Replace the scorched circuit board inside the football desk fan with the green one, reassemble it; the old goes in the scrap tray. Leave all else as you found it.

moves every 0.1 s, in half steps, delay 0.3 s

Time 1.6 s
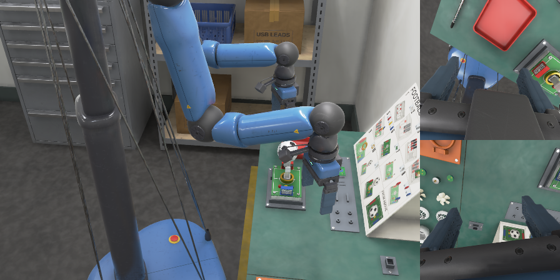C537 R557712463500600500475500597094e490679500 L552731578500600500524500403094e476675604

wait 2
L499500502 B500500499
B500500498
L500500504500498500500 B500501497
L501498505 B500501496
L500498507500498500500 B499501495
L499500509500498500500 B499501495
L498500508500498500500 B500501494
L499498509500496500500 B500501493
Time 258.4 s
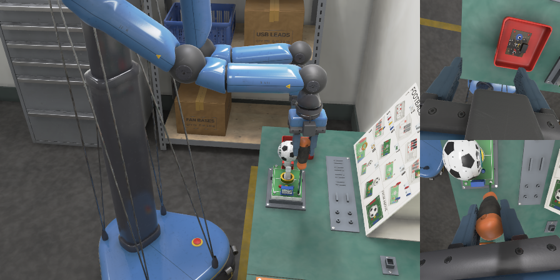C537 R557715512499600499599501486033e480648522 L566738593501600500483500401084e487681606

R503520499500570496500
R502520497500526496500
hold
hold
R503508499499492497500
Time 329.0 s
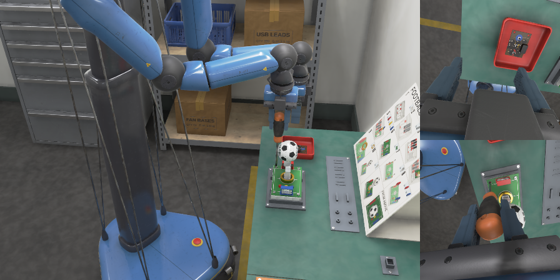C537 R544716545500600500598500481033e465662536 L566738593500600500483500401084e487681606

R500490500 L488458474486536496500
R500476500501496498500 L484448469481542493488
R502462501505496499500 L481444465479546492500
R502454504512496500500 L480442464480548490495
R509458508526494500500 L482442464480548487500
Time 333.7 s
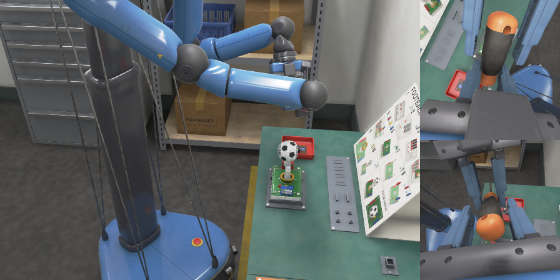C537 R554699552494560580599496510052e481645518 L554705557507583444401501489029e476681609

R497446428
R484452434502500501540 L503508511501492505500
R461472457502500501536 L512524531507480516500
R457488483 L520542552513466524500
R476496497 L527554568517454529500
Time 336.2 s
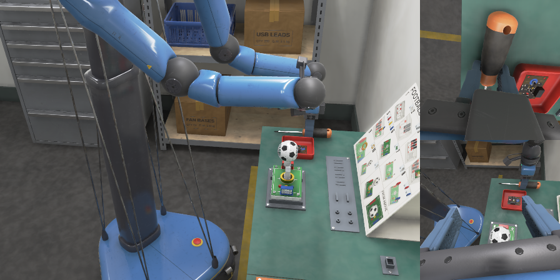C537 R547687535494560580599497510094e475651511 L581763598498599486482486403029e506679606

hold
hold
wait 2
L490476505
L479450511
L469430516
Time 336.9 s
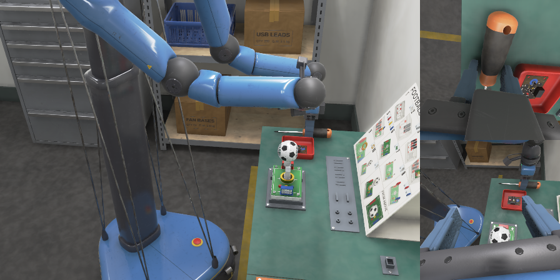C537 R548687535494560580599497510094e475651511 L581763598498599486482486403038e506679606

L461416518500500500505
L457408516
L456408511500500500536
L455410508
L458414507499500497540
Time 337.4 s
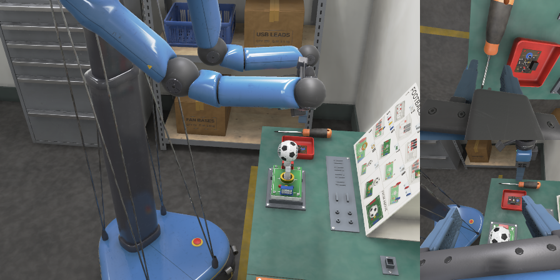C537 R548687535493560580599497511094e475651511 L575748601498599486482486403038e496681606

L464426506499500497540
L471442506499500497527
L484468504
hold
hold
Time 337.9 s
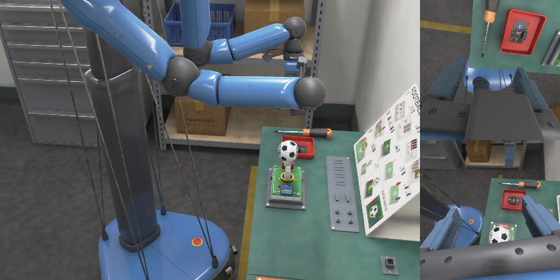C537 R548687535493560580599497511094e475651511 L563723603501599486481486403088e484681606

hold
hold
L500498500
hold
hold
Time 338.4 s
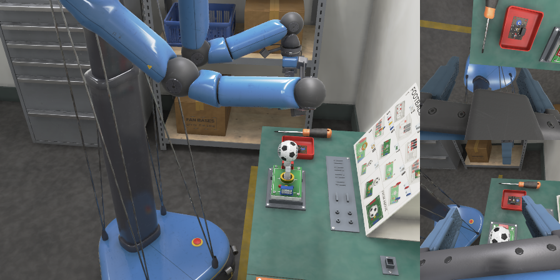C537 R548687535493560580599497510094e475651511 L561721604501599486481486403094e483681606

hold
hold
hold
hold
hold
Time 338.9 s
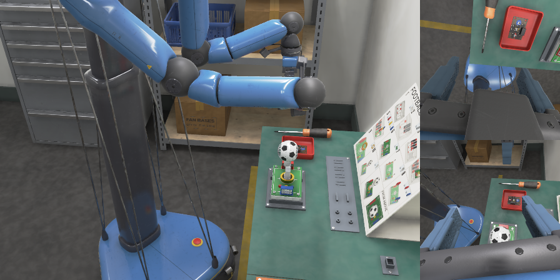C537 R548687535494560580599497510094e475651511 L561720604501599486481486403094e483681606

hold
hold
hold
hold
hold
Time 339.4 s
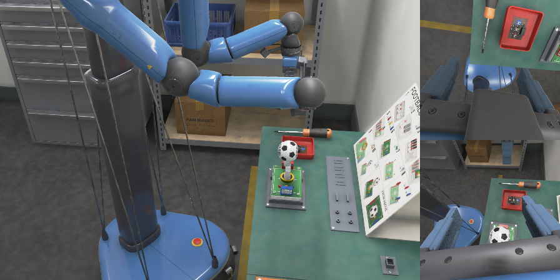C537 R548687535493560580599497510094e475651511 L561720604501599486481486403094e483681606

done
